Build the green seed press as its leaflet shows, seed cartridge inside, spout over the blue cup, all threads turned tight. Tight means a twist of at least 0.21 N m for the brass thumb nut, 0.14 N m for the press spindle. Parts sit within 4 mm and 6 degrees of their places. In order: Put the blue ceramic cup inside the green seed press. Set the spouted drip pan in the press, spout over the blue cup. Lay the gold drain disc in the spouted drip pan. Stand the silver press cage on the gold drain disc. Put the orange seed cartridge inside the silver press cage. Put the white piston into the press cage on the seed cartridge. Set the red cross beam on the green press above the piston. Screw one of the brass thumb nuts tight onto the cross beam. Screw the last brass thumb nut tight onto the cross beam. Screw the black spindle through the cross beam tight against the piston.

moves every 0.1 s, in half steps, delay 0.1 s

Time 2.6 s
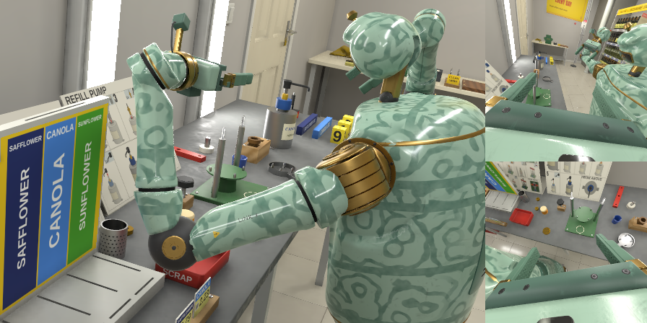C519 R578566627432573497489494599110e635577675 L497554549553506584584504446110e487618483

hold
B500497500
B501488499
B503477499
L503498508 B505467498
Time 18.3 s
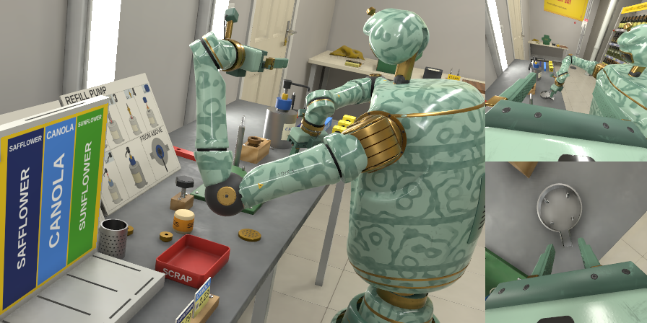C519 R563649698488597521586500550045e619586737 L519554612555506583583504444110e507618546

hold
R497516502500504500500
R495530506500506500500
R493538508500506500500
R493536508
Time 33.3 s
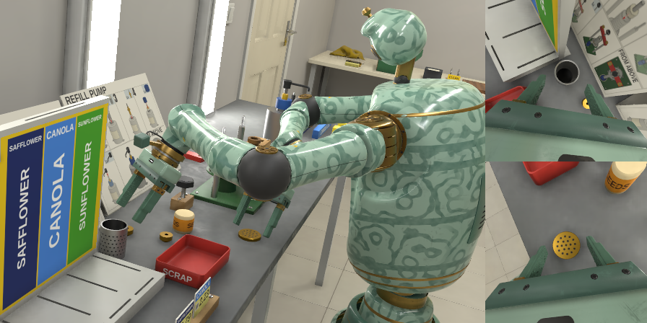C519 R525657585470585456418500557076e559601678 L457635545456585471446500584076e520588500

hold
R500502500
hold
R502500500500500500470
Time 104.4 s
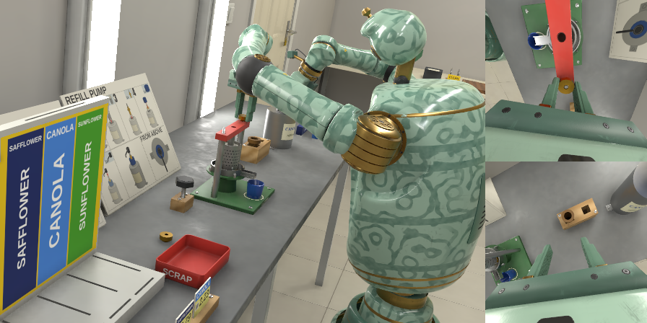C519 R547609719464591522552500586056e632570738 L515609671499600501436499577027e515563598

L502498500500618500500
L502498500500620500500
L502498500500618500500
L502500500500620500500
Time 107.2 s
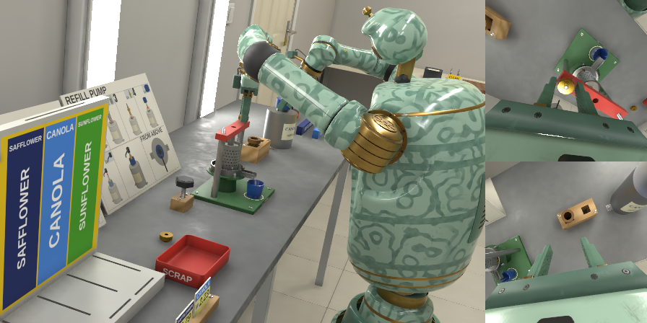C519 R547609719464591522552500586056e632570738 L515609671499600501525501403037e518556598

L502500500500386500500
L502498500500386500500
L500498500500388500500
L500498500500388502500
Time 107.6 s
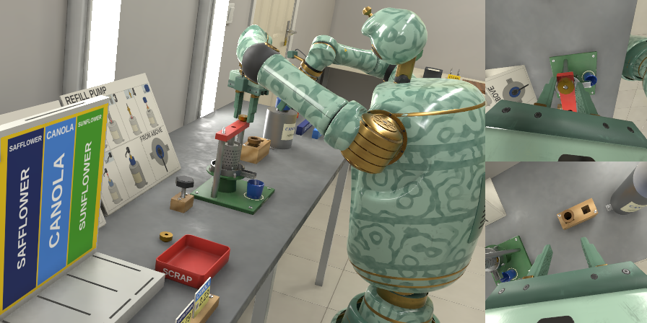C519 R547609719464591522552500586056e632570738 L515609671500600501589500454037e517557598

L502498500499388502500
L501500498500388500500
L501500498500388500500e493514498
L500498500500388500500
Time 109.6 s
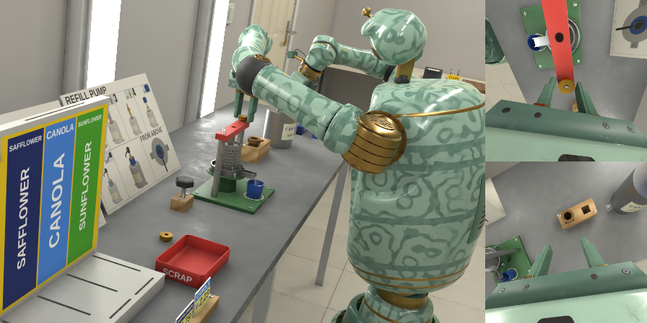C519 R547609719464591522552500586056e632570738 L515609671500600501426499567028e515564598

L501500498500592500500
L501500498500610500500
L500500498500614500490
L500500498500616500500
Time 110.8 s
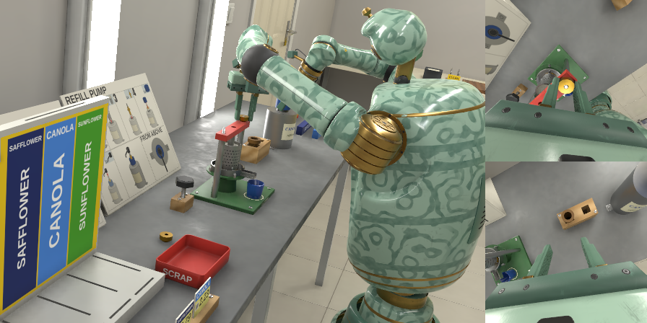C519 R547609719464591522552500586056e632570738 L515609670499600501600501502027e517557598

L502500500500610498500
L502500500500588498500
L502500500500564498500
L502500500500554498500
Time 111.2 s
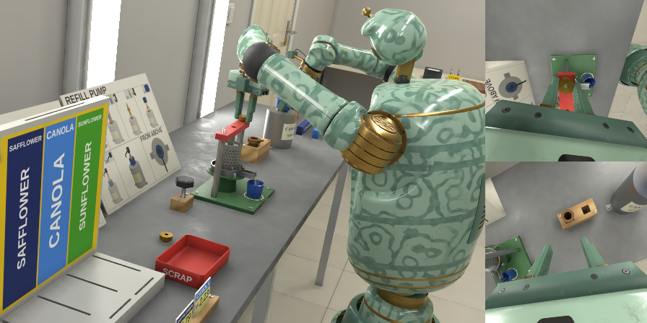C519 R547609719464591522552500586056e632570738 L515609670499600501576501435027e518556597

L502500500500550498500
L502500500500552500500
L502500500500552500500
L504500499500552500500
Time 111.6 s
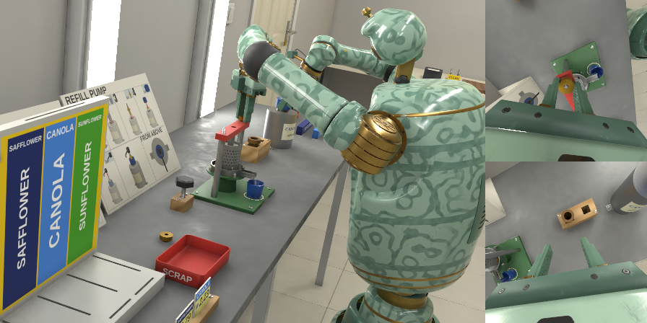C519 R547609719464591522552500586056e632570738 L515609671499600501547501412027e518556597

L504500499500550500500
L502498500500500500500
L500498498500480500490
L500498498500490500490
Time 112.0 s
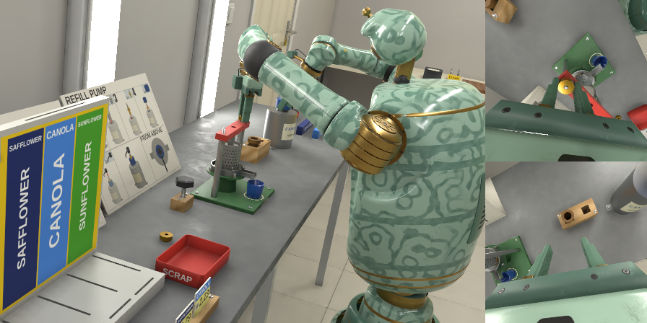C519 R547609719464591522552500586056e632570738 L515609671499600501534501406028e518556598

L500498498500500500490
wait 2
L500498498500504500500
L500498498500510500500
L500498498500510500500
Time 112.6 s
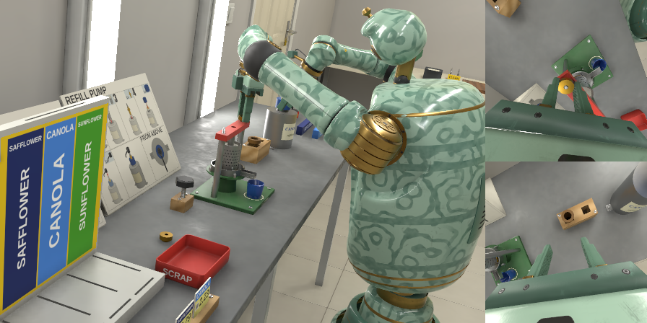C519 R547609720463591522552500586056e632570738 L515609671499600501533501405027e518556598

hold
hold
L500498498500512500500
L500498498500518500500
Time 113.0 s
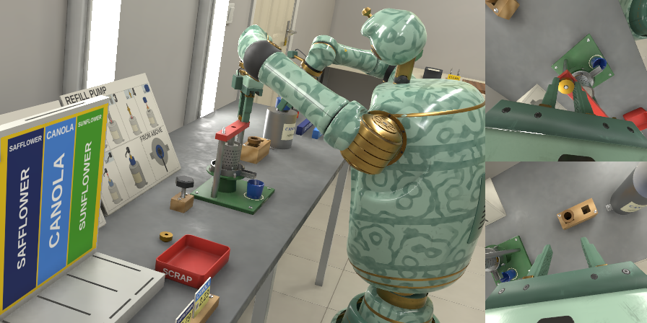C519 R547609720464591522552500586056e632570738 L515609671499600501529501404028e518556597

L500498500500514502500
L502498500
hold
hold
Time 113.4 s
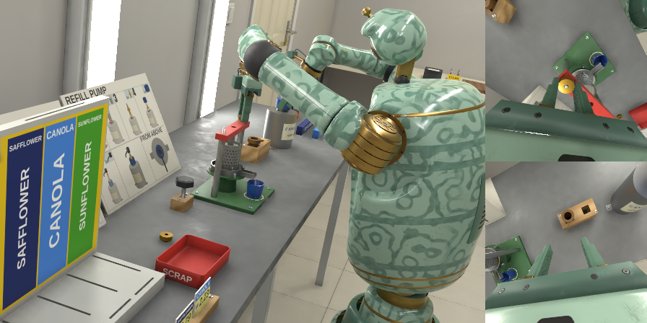C519 R547609719464591522552500586056e632570738 L515609671498600501524501403028e518555597

L502498500500510500500
L502498500500516498500
L502498500500514500500
hold
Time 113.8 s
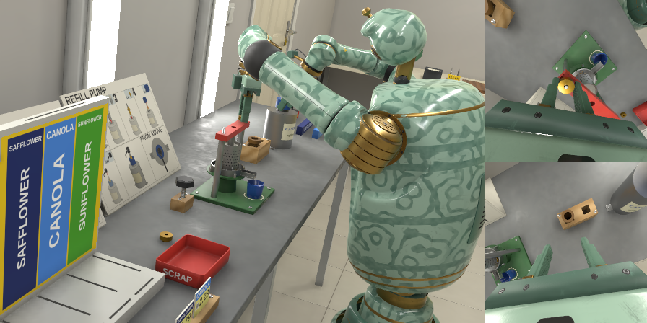C519 R547609719464591522552500586056e632570738 L515609671499600501517501401029e518555598

hold
L502498500500518500500
L502498500500530500500
L500500500500524500500
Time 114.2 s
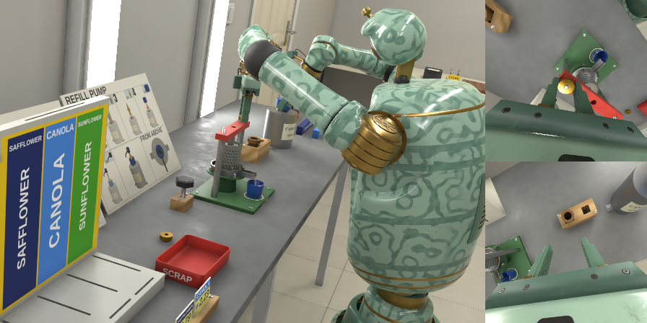C519 R547609719464591522552500586056e632570738 L515609671499600501506501400029e518555598

hold
hold
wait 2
L500500500500506500500
L502500500500514500500
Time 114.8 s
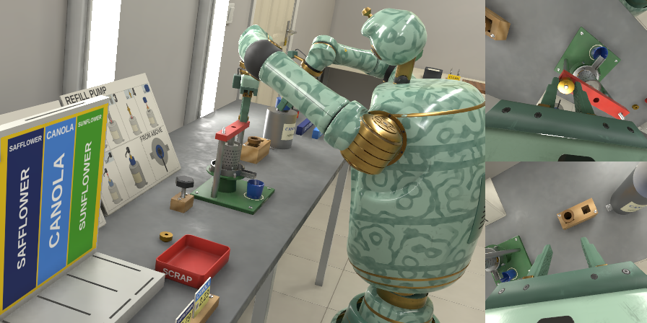C519 R547609719464591522552500586056e632570738 L515609671499600501502501400029e518555598

L502500500500530500500
L502500500500546500500
L500498500500552500500
L500498500500552498500
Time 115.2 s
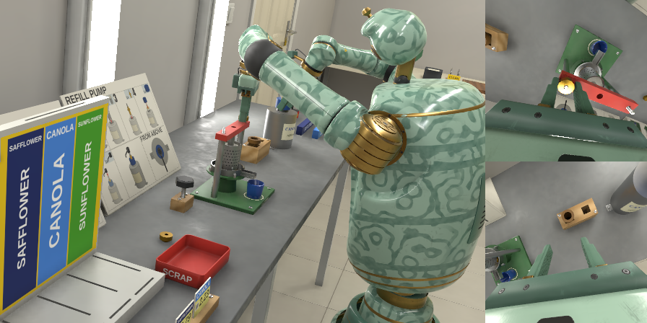C519 R547609719464591522552500586056e632570738 L515609671499600501476501403029e519555598

L502498500500550498500
L502498500502546500500
L502498500502532500500
L502498500500498500500
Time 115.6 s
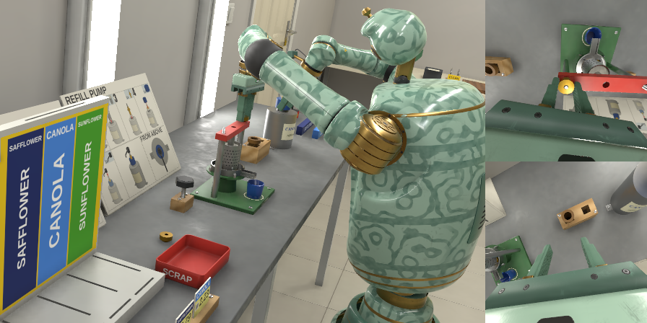C519 R547609719464591522552500586056e632570738 L515609671500600501445501416029e518555597

hold
hold
hold
hold
L502498500500506500500
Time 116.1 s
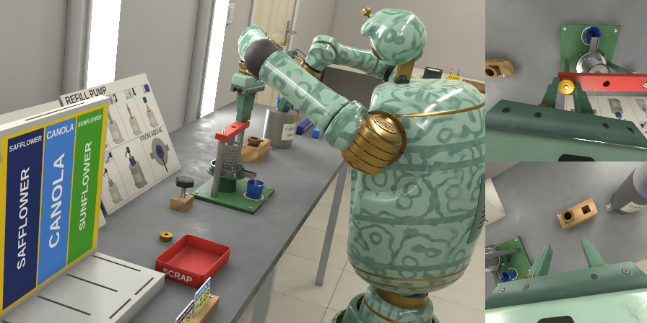C519 R547609719464591522552500586056e632570738 L515609671499600501449501414028e519555598

L502498500500510500500
L500498500500510500500
hold
hold
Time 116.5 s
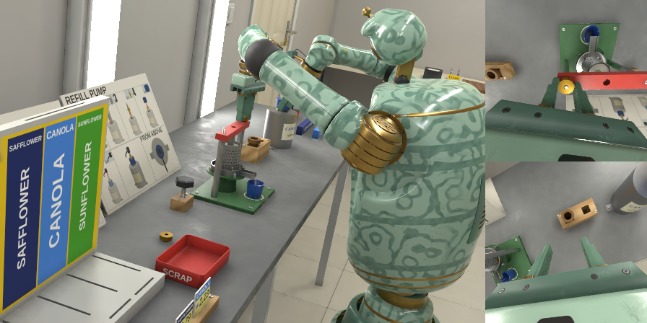C519 R547609719464591522552500586056e632570738 L515609671500600501445500416028e519555598

L500500500500510500500
L500500500500516500500
L502500500500514500500
hold
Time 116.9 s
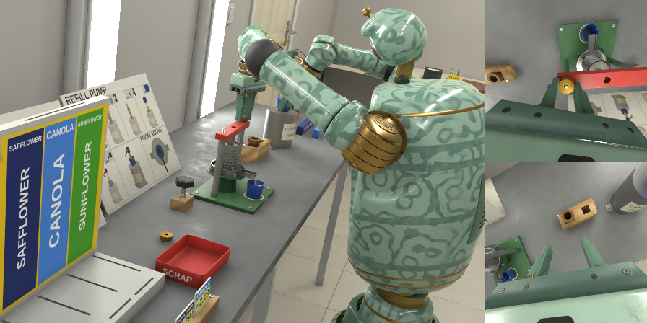C519 R547609719464591522552500586056e632570738 L515609671500600501439500420029e519555598

hold
L502498500502510500500
L502498500502516500500
L502498500500512500500
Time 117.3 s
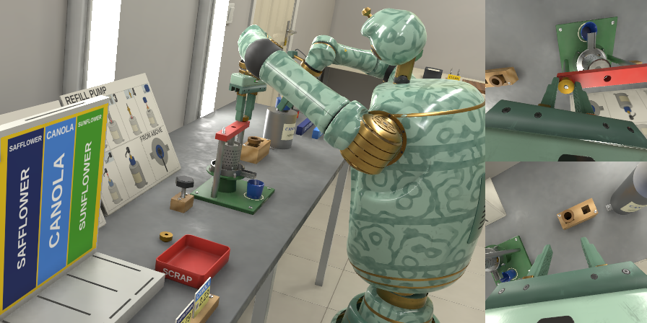C519 R547609719464591522552500586056e632570738 L515609671500600501435501424029e519555597

hold
hold
L502500500500518500500
L502500500500530500500
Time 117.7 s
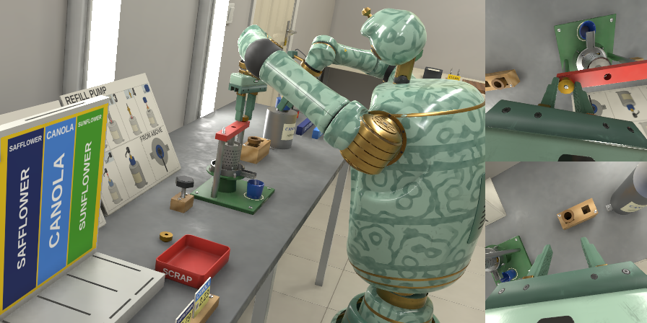C519 R547609719464591522552500586056e632570738 L515609671500600501430500428029e519554598

L500498500500522500500
hold
hold
L502498500500492502510
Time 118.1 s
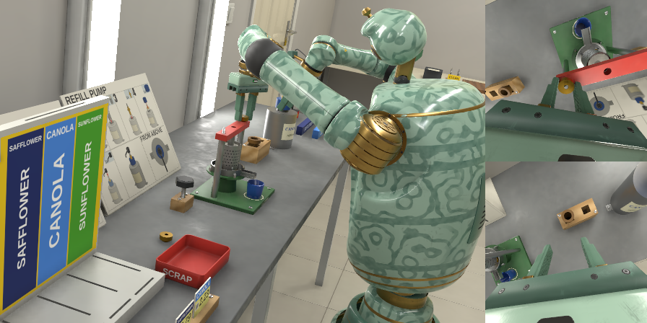C519 R547609719464591522552500586056e632570738 L515609671500600500424500435029e519554598

L502498500500476502507
L501498498500440500500
L500500498500406500500
L500500498500390500500
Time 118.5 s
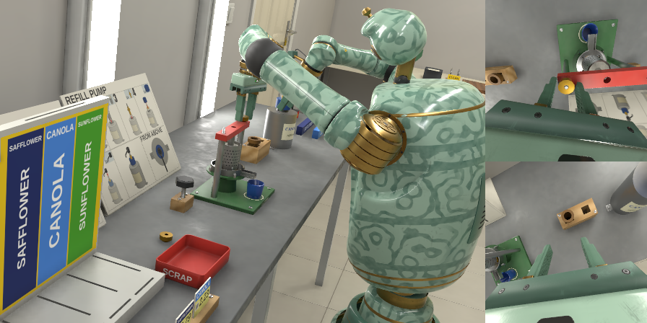C519 R547609719464591522552500586056e632570738 L515609671499600500457500410036e519554598

L502500500500388502500
L502498500500388502500
L502498500500390500500
L500498500500388500500
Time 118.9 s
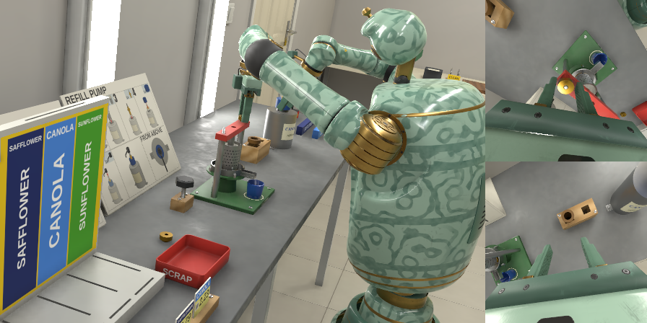C519 R547609719464591522552500586056e632570738 L515609671499600500538501408036e519555598

L500500500500386500500
L501500498500386500500
L501500498500388502500
L501498498500390502500
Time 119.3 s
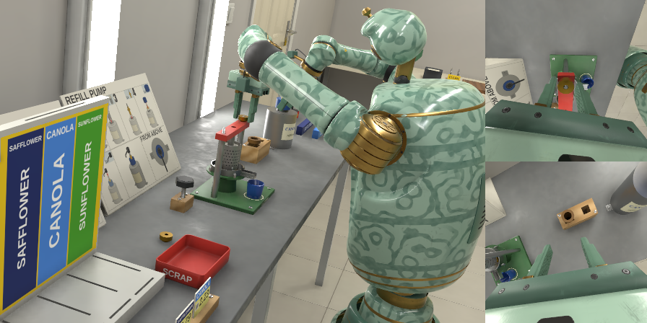C519 R547609719464591522552500586056e632570738 L515609670499600500594501467036e518556598

L502498500500392500500
L500498500500416500500
L500498500500448500500e497510503
L502498500500462500500
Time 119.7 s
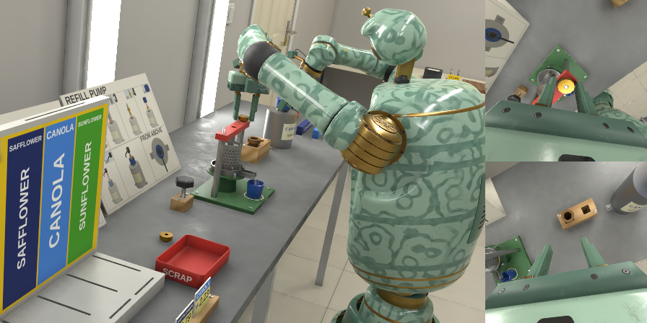C519 R547609719464591522552500586056e632570738 L515609671500600500596500528036e518557598

L501500498500462500500
L502500500500462502500
L500498500500458500500
L502498500500432500500
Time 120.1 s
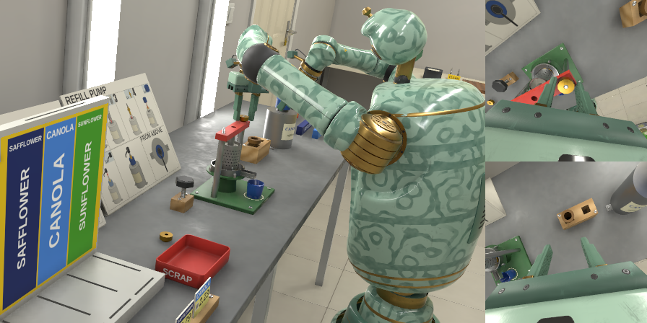C519 R547609719464591522552500586056e632570738 L515609671500600500584500555036e517558598

L501500498500406500500
L500500498500392500500
L500498500500386500500
L502498500498388500500
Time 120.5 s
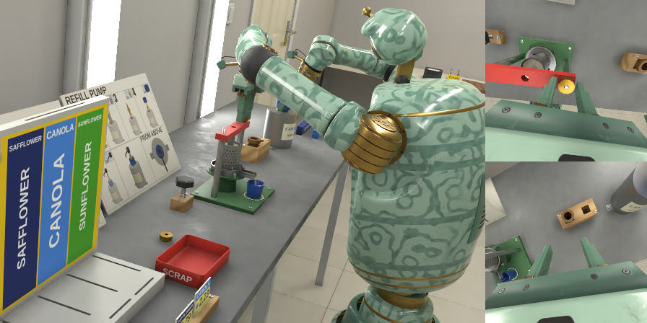C519 R547609719464591522552500586056e632570738 L515609671500600501522499597036e517559598

L502500500498388500500
L500500500500388500500
L500498498500394500500
L501498498500434500500
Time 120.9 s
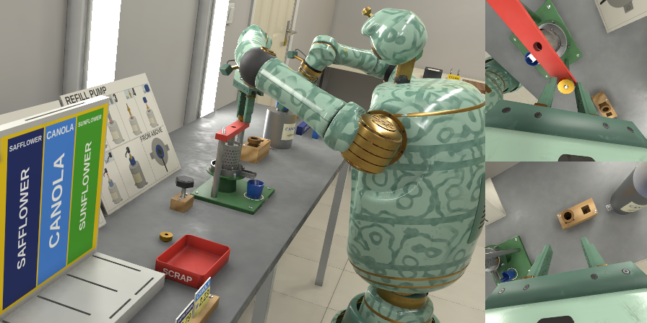C519 R547609719464591522552500586056e632570738 L515609671500600501444499583036e516560598

hold
hold
hold
L500498500500506502485
